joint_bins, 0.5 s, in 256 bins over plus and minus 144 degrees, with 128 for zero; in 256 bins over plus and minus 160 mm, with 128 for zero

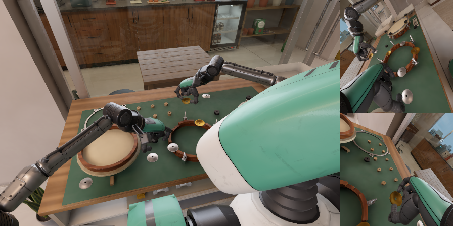R joints 116 29 -88 81 87 -60 14, 681 -17 85, -1 0 -100, 76 65 -1, 21, tips 17 21 107, 17 71 108, 6 44 64, -10 42 58, -22 41 52. L joints 119 76 -90 128 105 -59 -13, 475 156 68, 0 -1 -100, -45 89 -1, 32, tips 16 -15 108, 16 -79 108, 6 -43 74, -10 -40 66, -21 -40 59. Torso joints 113. Base. Camera 53 202 569, 75 -17 -64, -23 -97 -1

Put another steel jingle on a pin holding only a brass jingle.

128 126 126 140 121 128 143 17 128 128 128 128 128 128 128 129 128 127 129 128 128 128 128 127 130 128 128 128 128 126 84 128 128 128 128 128 128 128 128 128 128 128 128 128 128 128 128 128 128 128
